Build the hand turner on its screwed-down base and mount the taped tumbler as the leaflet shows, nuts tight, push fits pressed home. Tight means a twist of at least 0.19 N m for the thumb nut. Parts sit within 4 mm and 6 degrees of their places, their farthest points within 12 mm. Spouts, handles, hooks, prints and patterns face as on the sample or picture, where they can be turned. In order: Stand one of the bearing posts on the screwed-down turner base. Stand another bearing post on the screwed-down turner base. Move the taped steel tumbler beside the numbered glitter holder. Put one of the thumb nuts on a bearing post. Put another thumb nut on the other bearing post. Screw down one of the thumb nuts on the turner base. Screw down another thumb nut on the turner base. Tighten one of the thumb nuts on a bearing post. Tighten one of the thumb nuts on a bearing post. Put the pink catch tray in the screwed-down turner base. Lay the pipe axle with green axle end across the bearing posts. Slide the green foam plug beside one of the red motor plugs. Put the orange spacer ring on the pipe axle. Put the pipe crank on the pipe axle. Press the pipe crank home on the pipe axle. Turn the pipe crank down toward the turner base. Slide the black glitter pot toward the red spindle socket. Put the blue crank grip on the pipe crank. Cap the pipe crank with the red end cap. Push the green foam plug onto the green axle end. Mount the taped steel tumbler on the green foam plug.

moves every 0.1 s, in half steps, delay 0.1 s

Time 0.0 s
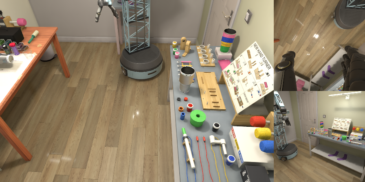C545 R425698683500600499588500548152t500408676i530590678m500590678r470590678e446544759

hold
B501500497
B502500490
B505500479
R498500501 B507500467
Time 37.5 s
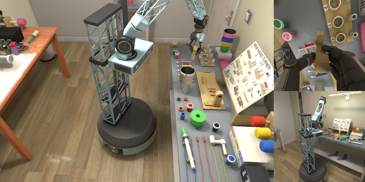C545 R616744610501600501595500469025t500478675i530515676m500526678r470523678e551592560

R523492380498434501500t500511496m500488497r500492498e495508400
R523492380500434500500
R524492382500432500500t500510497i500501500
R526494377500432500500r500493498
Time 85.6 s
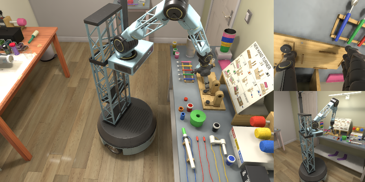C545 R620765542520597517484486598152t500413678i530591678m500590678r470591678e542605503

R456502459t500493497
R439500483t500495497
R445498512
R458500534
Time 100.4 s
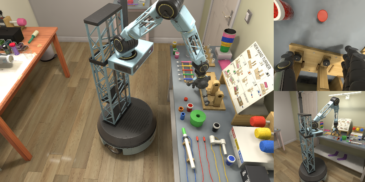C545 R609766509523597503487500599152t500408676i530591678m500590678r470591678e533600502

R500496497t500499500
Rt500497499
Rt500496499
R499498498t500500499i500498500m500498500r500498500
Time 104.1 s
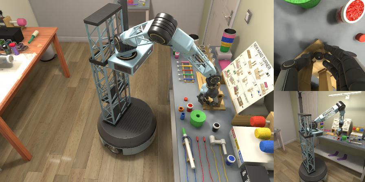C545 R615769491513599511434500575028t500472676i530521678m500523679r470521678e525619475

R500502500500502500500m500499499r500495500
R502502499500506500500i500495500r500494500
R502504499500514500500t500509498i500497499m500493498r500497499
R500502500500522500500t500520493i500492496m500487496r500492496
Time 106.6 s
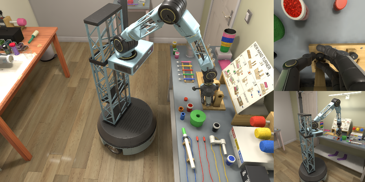C545 R615769491517598498515500599025t500477675i530500672m500525680r470500672e539605500

R500500500t500492500i500514503m500506499r500514503
Rt500487500i500522504m500506499r500522504
Rt500488501i500523505m500503500r500522505
Rt500495501i500516503m500499500r500516503
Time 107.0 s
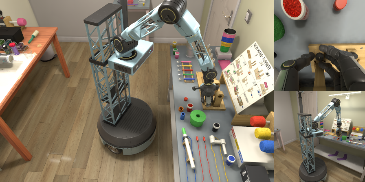C545 R615769491517598498514500599039t500469675i530515675m500531679r470516675e539605500

Rt500500501i500509502
Rt500503501
Rt500503500i500503500
Rt500503500
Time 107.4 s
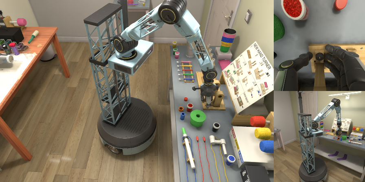C545 R615769491517598498514500599038t500468676i530528678m500529679r470528678e539605500

Ri500501500
R500500500500498500500
R500500500500488500500
R500500500500476500500
R500500497500458500500
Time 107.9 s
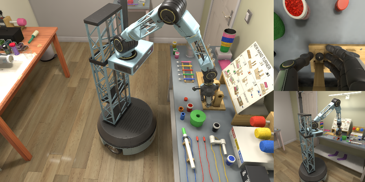C545 R615769491517599499507500600037t500469676i530529678m500529679r470528678e537606498

R502500499502442499500
R502500499502426499500
R503500497502418499500
R503500497500418500500
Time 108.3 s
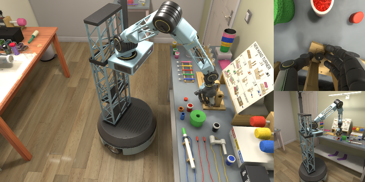C545 R615769491516599507460500592037t500469676i530529678m500529679r470528678e529613483

R503500497502432499500
R502500499502460499500
R500500500
R501500502500498500500
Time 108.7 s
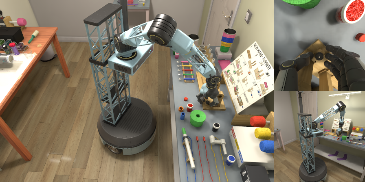C545 R615769490513598512434500575037t500469676i530529678m500529679r470528678e524620474

hold
Rm500498499
Rt500504500i500496500m500495499r500497500
R498500501t500505500m500494499r500496500
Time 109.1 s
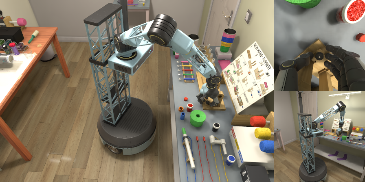C545 R616769490513598512434500575035t500470676i530528678m500528678r470527678e524620474

Ri500496500m500495500
Rt500501500i500496500m500496500r500496500
Rt500499500i500496500m500496500r500496500
Ri500496500m500495500
Ri500496500m500495500r500496500
Ri500496501m500495500r500496501
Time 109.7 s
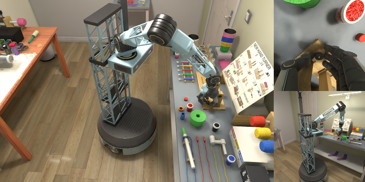C545 R615769491513598512434499575029t500471676i530521678m500523678r470521678e524620475

R500502500499504498500i500496501m500494500
R500502500499506498500i500495500r500496500
R502502499499514498500i500494500m500493500r500494500
R502504499500522500500t500502499i500498499m500497499r500499499
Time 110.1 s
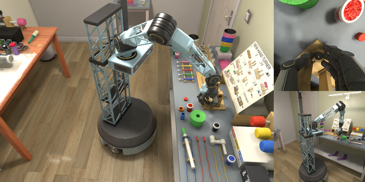C545 R615769491513598511437500578027t500471676i530515678m500521679r470516678e525619476

R502504499500534500500t500513496i500494498m500492497r500494498
R501504502498544501500t500524491i500490495m500486494r500490495
R501502502497552500500t500528488i500487494m500483493r500487494
R500502503497556500500t500525489m500481493
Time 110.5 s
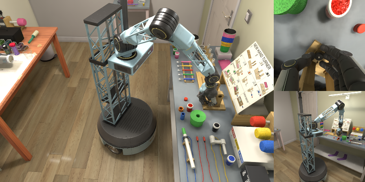C545 R615769490515599507460500592021t500477674i530506674m500521678r470506674e529614483

R498502504499558498500t500524490i500494498m500479493r500494498
R498500504500558500500
R498500504500556500500i500498500m500477492
R498502504498552501500m500476492r500499500
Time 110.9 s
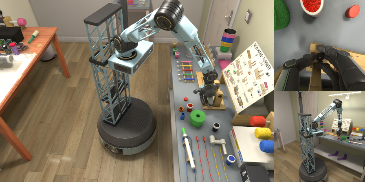C545 R615769490517598501498499600020t500479674i530500672m500523679r470501672e535608493

R499500506497538500500i500498500m500475491r500499500
hold
hold
Rt500520492m500480493r500499500
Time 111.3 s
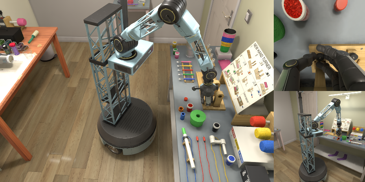C545 R615769491517598498514500599020t500480674i530499672m500523679r470500672e538605500

Rt500509497m500489497
Rt500499500i500501500m500499500r500501500
R501502502500502500500m500501500
Rt500500499i500502500r500502500
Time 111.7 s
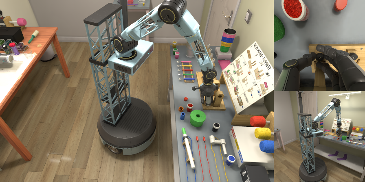C545 R615769491517598498515500599023t500477675i530499672m500523679r470500672e539605500

Rt500501499i500502500m500501500r500502500
Rt500499499i500503500m500502500r500503500
Rt500495500i500509502m500506500r500509502
Rt500489501i500519504m500508499r500519504
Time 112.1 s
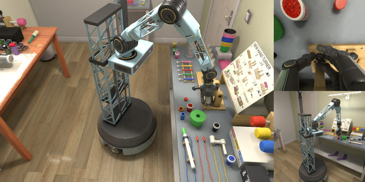C545 R615769491517598497515500599027t500475674i530502673m500526679r470504672e539605500

Rt500487502i500523505m500505499r500522505
Rt500492502i500519504m500501500r500518504
Rt500498501i500512502m500498500r500511502
Rt500502500i500506501
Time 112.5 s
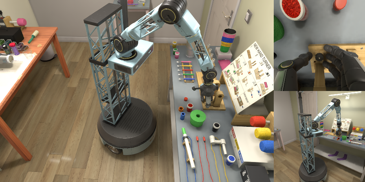C545 R615769491517598497515500599042t500465676i530525678m500530679r470526677e539605500

Rt500503500
Rt500503500i500502500
Rt500503500
Rr500501500
R500500500500492500500t500501500
R500500500500482500500
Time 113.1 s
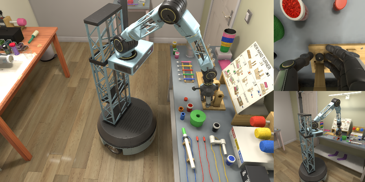C545 R615769491517598497515500599037t500469676i530528678m500529678r470528678e539605500

R502500499500466500500
R502500499500450500500
R500500497500434500500
R502498496500422500500
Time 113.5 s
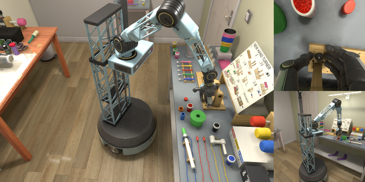C545 R615769491517599502488500599037t500469676i530529678m500529678r470529678e533609490

R503498497502418499500
R503500497502422499500
R502500499502444499500
hold
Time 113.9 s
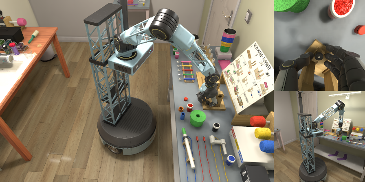C545 R615769490514599510439500579037t500469676i530529678m500529678r470529678e525619475

R501500502500494500500
hold
hold
R500500497t500502500i500498500m500497499r500499500
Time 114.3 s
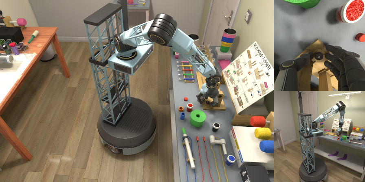C545 R615769491513599511434500575037t500469676i530529678m500529678r470529678e525620475

Rt500505500i500496500m500494499r500496500
Ri500496500m500495500
R500500500502500499500t500505500i500496500m500496500r500496500
Rt500505500i500496500m500496500r500496500
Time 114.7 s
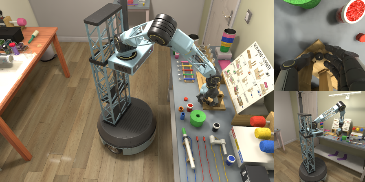C545 R615769490513599511434500575030t500473676i530525678m500525678r470525678e524620474

Rt500499500i500496500m500495500r500496500
Rt500499500i500496501m500495500r500496501
Ri500496501m500494500r500496501
R501502502500504500500i500495500m500494499r500496500
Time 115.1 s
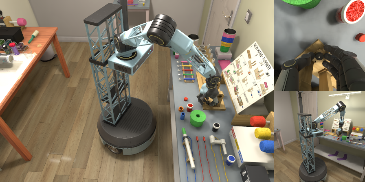C545 R615769490513598512434500575028t500472676i530521678m500524679r470521678e524620474

R500502500500508500500i500494500m500493500r500494500
R500504500500516500500i500494500r500494500
R502504499500526500500i500495500m500499500r500495500
R502504499499538498500t500511497i500496498m500494498r500496498
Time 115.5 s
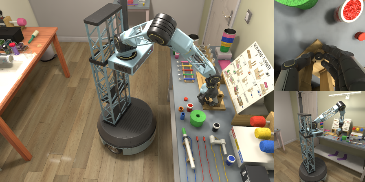C545 R615769491514598511440499580026t500472676i530515679m500521679r470515678e525618476

R503504500497546500500t500522492i500491496m500488496r500492496
R500502503497552500500t500529487i500488494m500482494r500488494
R500502503500556500500t500526488m500482493
R498502504500558500500t500525489i500492497m500479493r500492497
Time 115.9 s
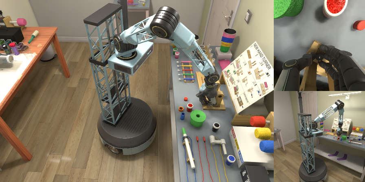C545 R615769490516598506468500595020t500479674i530505674m500523679r470506674e530612485

R499502506500558500500i500496499m500477492
R499500506497556500500m500476492r500498500
R499500506497550500500m500475491
R501500504497534500500
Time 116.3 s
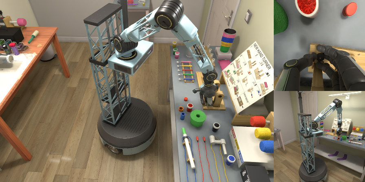C545 R615769490518598500505499600020t500481674i530499672m500524679r470500672e537606497

hold
hold
hold
Rt500511496m500487497
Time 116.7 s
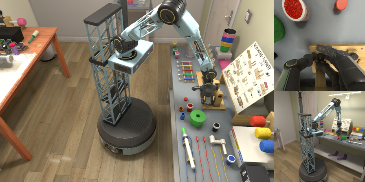C545 R614769490517598498515500599020t500481674i530499672m500524679r470500672e538605499

R503502503500502500500t500500499m500499500
Rt500499500i500501500m500501500r500501500
hold
Rt500501500i500502500m500501500r500502500
Rt500500499i500502500m500501500r500502500
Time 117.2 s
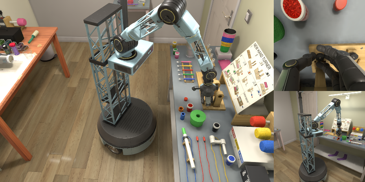C545 R615769491517598498516499599024t500478674i530500672m500525679r470501672e538605499

Rt500496500i500506501m500505500r500506501
Rt500490500i500517503m500508499r500517503
R500500500t500484501i500522504m500509499r500522504
Ri500523504m500505499r500523504
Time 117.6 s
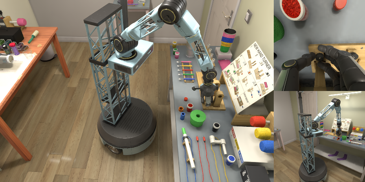C545 R615769491517598498516500599035t500473675i530510674m500531679r470511674e539605500

R497492500500498500500t500497501i500512503m500498500r500511503
R486468509498492501500t500499501i500509502m500499500r500508502
R472444523500478503500i500505501m500499500r500504501
R456440554501452504500t500501500m500499499r500504500
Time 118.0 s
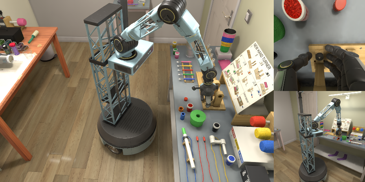C545 R613766492517599498512500599044t500465676i530527678m500532678r470528678e534601500

R453456578502428506500t500502500i500503500m500499500
R483482592503414503500
R523504590503414500500t500502500
R555528579503424497500
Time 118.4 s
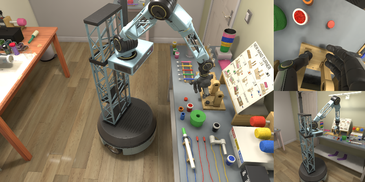C545 R607758507514599505464500593042t500466676i530531678m500532678r470531678e527601495

R564540562503440495500
R545542538502466496500
R520536518
R505526506
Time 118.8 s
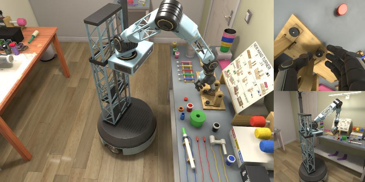C545 R617766518512599511434500575042t500467676i530531678m500531678r470531678e535611490

R501518502502500499500
R500508500
hold
hold
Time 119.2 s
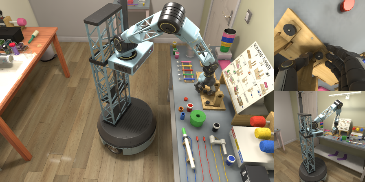C545 R618769518513598512434500575041t500467676i530531678m500531678r470531678e537613489

hold
Rm500499500
R499502498t500504500i500497500m500496500r500497500
R497504497t500505500i500495500m500495500r500496500
Rm500495500r500496500
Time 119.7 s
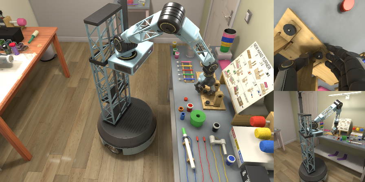C545 R618769518513598512434500575038t500468676i530530678m500529678r470530678e537613489

Rt500505500i500496500m500495500r500496500
Rt500505500i500496500m500494500r500496500
Rt500505500i500496500r500496500
Rt500501500i500496500m500494499r500496500
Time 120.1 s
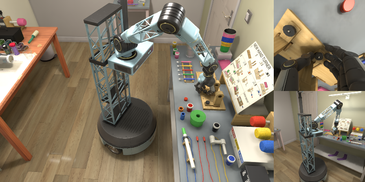C545 R617769518513598512434500575030t500473676i530525678m500526679r470525678e536613489

Rt500499500i500496500m500493499r500496500
R502502499500504500500i500496500m500493499r500496500
R502502499500508500500i500496500r500496500
R502502499499516498500i500496500m500499499r500496500
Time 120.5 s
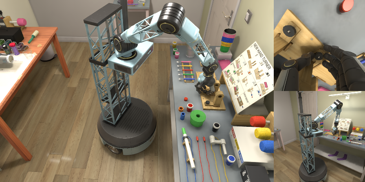C545 R617769518513598512436499577028t500472676i530520678m500524679r470520678e537613489

R501504502499526498500i500496500r500496500
R501504502497538500500i500496500r500496500
R500502500498546501500i500496500m500499500r500496500
R500502500498552501500t500501499i500501500m500501500r500501500
